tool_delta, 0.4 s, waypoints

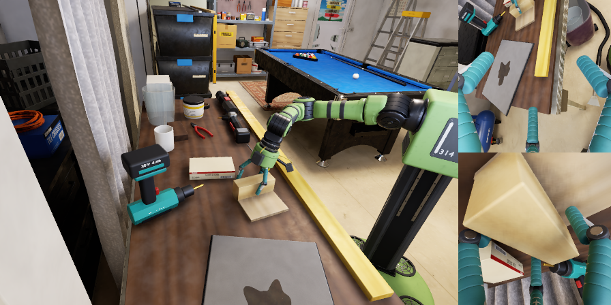R 102 543 684, -31 94 -14, 40 0 -91, 83. L 567 301 301, -64 49 59, 75 22 63, 102. Camera 581, 3 52 85, 100 -5 0

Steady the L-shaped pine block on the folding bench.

R499500499500500500449
